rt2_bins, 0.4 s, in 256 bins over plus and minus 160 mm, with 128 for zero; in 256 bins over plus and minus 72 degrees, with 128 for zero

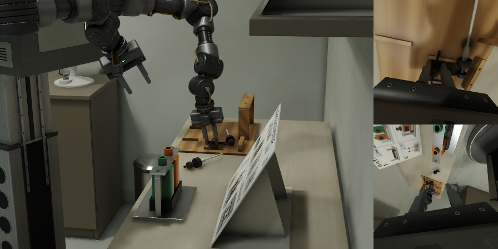R 409 -1 351, 1 59 -80, -64 -62 -46, 48. L 301 514 24, 11 14 -98, 89 43 16, 23. Camera 1508 -1240 733, -58 76 -29, 80 60 -1

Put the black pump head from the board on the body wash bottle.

0 128 128 128 128 128 128 143 128 129 148 130 128 130 200
